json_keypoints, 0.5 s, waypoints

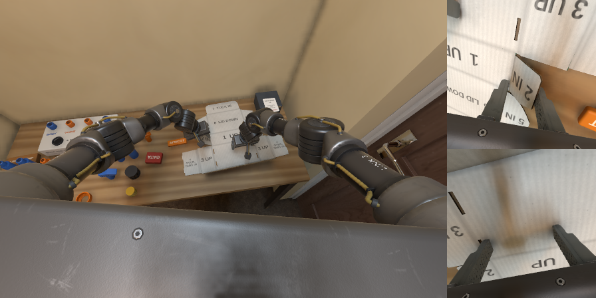R 572 -57 17, 23 7 -97, -30 95 0, 88. L 592 135 37, 24 -25 -94, -25 92 -31, 37. Base. Head 4 62. Camera 107 4 834, 47 3 -88, 7 -100 0
{"right": {"points": [544.3, -65.9, 133.1, 587.8, -108.7, 16.6, 555.3, -6.1, 16.5]}, "left": {"points": [563.5, 164.5, 149.3, 585.1, 161.0, 27.9, 599.4, 108.6, 45.3]}, "base": [0.0, 0.0, 0.000], "head": [0.071, 1.083]}

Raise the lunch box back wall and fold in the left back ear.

{"right": {"points": [544.3, -63.2, 119.0, 588.3, -105.5, 2.4, 555.1, -2.7, 2.7]}, "left": {"points": [587.5, 105.0, 163.7, 598.5, 132.8, 44.8, 613.1, 83.8, 45.6]}, "head": [0.069, 1.083]}
